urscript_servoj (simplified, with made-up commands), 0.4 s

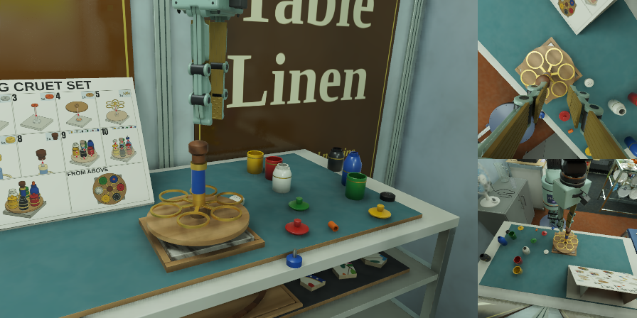R joints -13 32 95 0 53 151, 791 182 253, 0 0 -100, 67 -74 0, 42. Torso joints 161. Camera 174 451 381, 83 -45 -32, -47 -88 3
servoj([-0.2330, 0.5519, 1.6639, 0.0046, 0.9251, 2.6337])
rq_move(194)
set_torso([0.161])

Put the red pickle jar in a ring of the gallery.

servoj([-0.1182, 0.6326, 1.5888, 0.0061, 0.9219, 2.4814])
rq_move(162)
